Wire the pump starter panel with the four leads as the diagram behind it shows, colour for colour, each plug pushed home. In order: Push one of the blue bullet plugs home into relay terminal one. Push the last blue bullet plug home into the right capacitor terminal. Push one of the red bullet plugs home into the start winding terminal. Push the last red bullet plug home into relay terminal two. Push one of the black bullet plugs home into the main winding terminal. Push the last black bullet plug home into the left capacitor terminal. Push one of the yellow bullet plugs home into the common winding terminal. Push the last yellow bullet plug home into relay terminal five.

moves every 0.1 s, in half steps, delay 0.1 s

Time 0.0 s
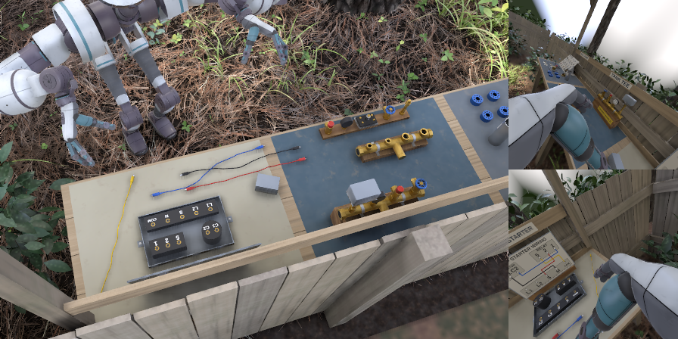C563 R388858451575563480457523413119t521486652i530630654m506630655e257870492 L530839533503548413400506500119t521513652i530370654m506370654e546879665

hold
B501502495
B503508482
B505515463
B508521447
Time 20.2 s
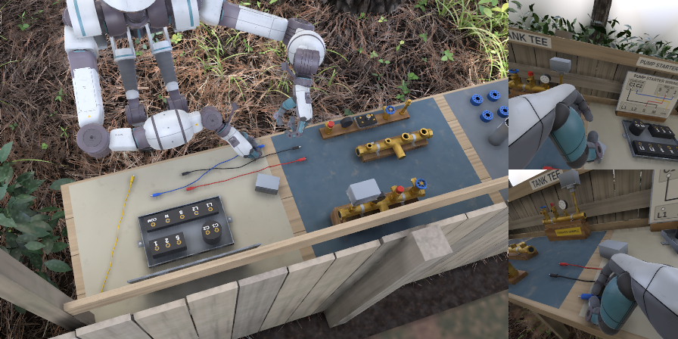C563 R529925489562574525537500407000t525544633i527569636m509555581e373892473 L547855468445574462443500583012t524465633i526419635m509445593e569881605

hold
hold
R495474493494494503500
R486444483486488508500e493432480
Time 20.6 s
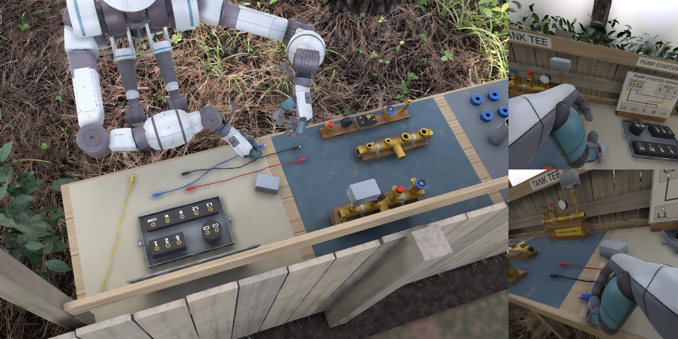C563 R529924488561575524538499408000t525544633i528569636m509556580e373891473 L547855468445574462443500583012t524465633i526419635m509445593e569881605

R477406471473480515500e487386470
R471390466465472522500t500507497i501492496m500500499e484358471
R463382459462468522500t500508496i501491495e476354477
R458386456465468522500e467362486
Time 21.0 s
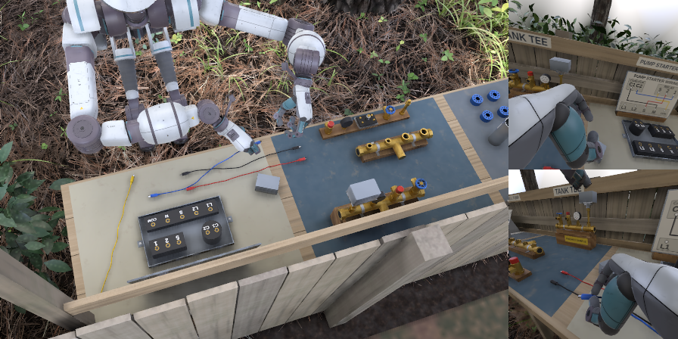C563 R523903481547587515554485418000t525544633i527569636m509556579e369865467 L547855468445574462444500583012t524465633i526419635m509445593e569881605

R450392454469468522500e454376493
R446394454473468519500e450384500
R438400452476468519500
R430406449479468518500
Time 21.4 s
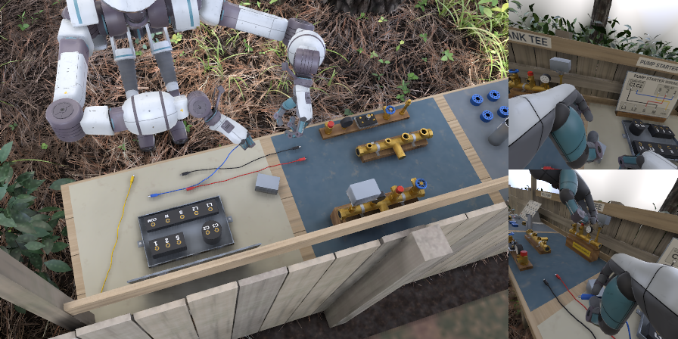C563 R511882471532595505574478436000t525544633i527569636m509556579e359841467 L547855468445574462444500583012t524465633i526419635m509445593e569881605

R418416450480466516500
R409428449483466514500e417454509 Le500502500
R400442449484466512500e407474510
R396452449485464510500e407494510
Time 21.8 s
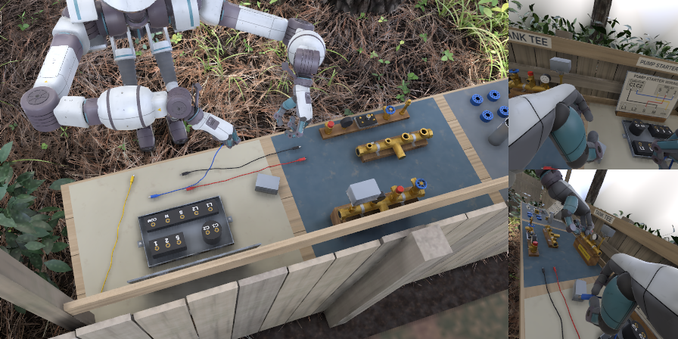C563 R492867460522598497588479458000t525544633i527569636m509556579e342831468 L547855468445574462444500583012t524465633i526419635m509445593e569881605

R390466448485464506500e403514510 Le500500500
R389478445485464503500e402526512
R388492438484466500500e405540514
R391500432480466498500e412552515
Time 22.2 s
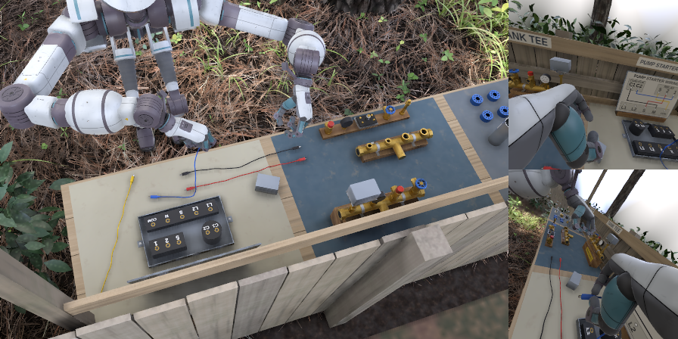C563 R469861449521597490596477484000t525544633i527569636m509556579e322836471 L547855468445574462444500583012t524465633i526419635m509445593e569881605

R395510425479464497500e423560514
R402520418475464495500e435564514
R415526407472466496500e449560513
R428532398469466494500e474560506
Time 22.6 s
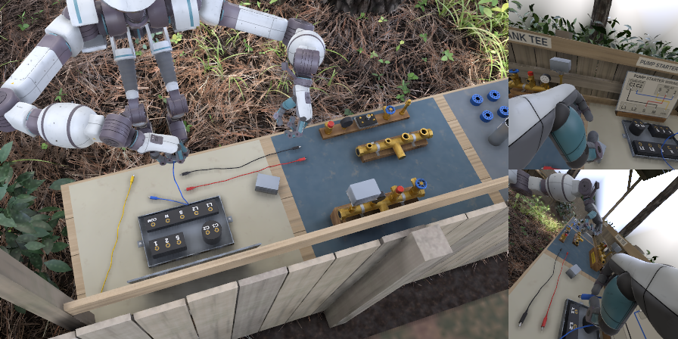C563 R450863432528593478596474513000t525544633i527569636m509556579e307848474 L547855468445574462443500582012t524465633i526419635m509445593e569881605

R443538393466466495500e493560501
R457546389464468494500e506558497
R469550387463470493500e520554493
R476556386462470495500e530554491
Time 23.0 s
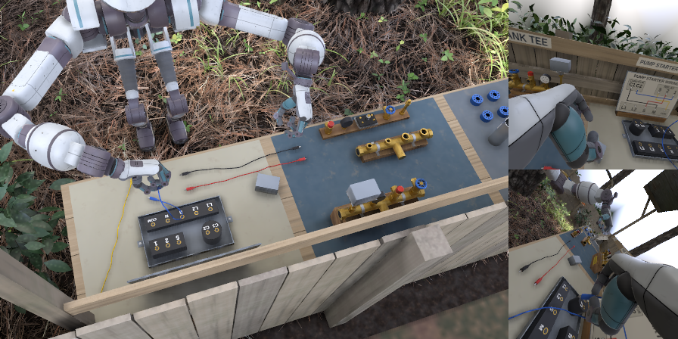C563 R440871409540585464588476541000t525544633i527569636m509556579e308860474 L547855468445574462443500582012t524465633i526419635m509445593e569881605

R483562390457472495500e539550487
R490570394456472496500
R495580401461476496500
R500588413470482497500
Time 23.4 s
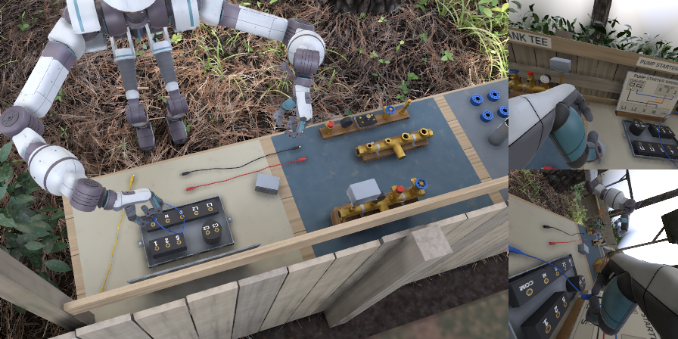C563 R438884386551571451577488563000t525544633i527569636m509556579e317871471 L547855468445574462443500582012t524465633i526419635m509445593e569881605

R502580439482492499500e540536495
R503560463e524520497
R500532484e510508499
R500514496t500507497i501492496
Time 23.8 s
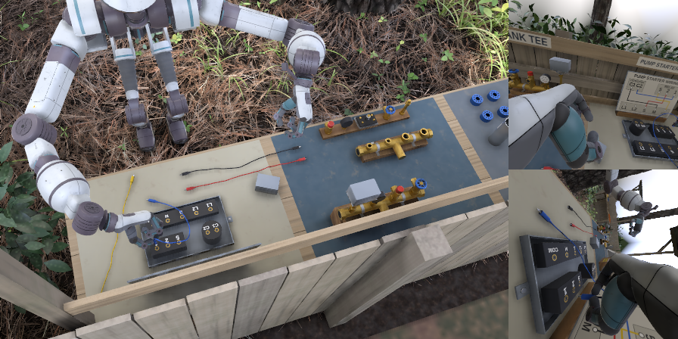C563 R438897376554567449574492567000t525544633i527569636m509556579e324877470 L547855467445574462443500583012t524465633i526419635m509445593e569881605

Rt500504498i501494497m500500499
Ri501495498
Rm500500501
Rm500500501
